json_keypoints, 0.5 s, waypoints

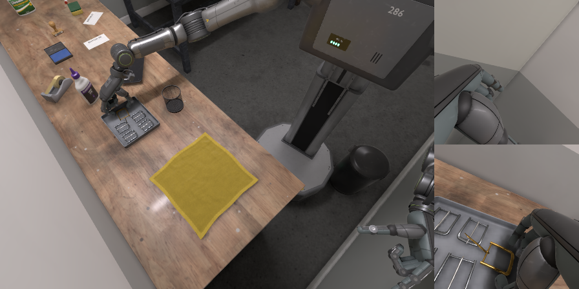R 680 -697 20, 5 17 -98, 95 -32 0, 37, tips 16 18 136, 18 93 137, 8 52 88, -12 48 79, -25 47 71. L 638 334 220, 77 -58 -27, -62 -78 -8, 83, tips 18 13 147, 18 -124 148, 7 -52 88, -12 -48 79, -26 -46 71. Camera 896 51 846, -37 -31 -88, -62 78 -2
{"right": {"points": [673.7, -718.2, 137.9, 653.3, -688.1, 20.0, 707.2, -706.3, 19.8], "thumb": [16.2, 18.0, 136.4], "index": [17.8, 93.2, 136.6], "middle": [7.7, 52.2, 88.3], "ring": [-11.9, 47.9, 78.5], "little": [-25.0, 46.8, 70.8]}, "left": {"points": [545.4, 403.2, 252.3, 605.9, 293.4, 215.9, 669.5, 374.1, 223.9], "thumb": [18.0, 13.0, 146.9], "index": [17.8, -124.1, 147.6], "middle": [7.1, -51.7, 88.4], "ring": [-12.0, -48.0, 78.6], "little": [-25.8, -46.4, 71.1]}}

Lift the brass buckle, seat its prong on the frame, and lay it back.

{"right": {"points": [674.9, -723.9, 126.1, 655.5, -691.1, 8.8, 709.5, -708.8, 8.7], "thumb": [18.2, 18.0, 135.4], "index": [17.9, 93.1, 136.7], "middle": [7.7, 52.2, 88.5], "ring": [-11.9, 47.9, 78.6], "little": [-24.7, 46.9, 71.0]}, "left": {"points": [545.2, 403.4, 252.2, 605.7, 293.5, 215.9, 669.4, 374.4, 224.0], "thumb": [17.9, 12.6, 147.0], "index": [18.6, -124.1, 147.4], "middle": [7.1, -51.6, 89.1], "ring": [-11.4, -47.9, 78.5], "little": [-25.5, -46.5, 70.9]}}
